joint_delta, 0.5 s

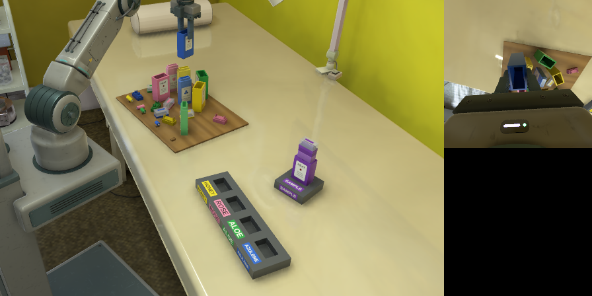R joints -17 50 -1 47 1 83 10, 702 192 227, 0 0 -100, 11 -99 0, 34. Torso joints 514. Base. Camera -377 -1025 886, 59 55 -59, 70 -71 4

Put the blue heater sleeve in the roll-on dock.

R556337468730514433539497 B500500500
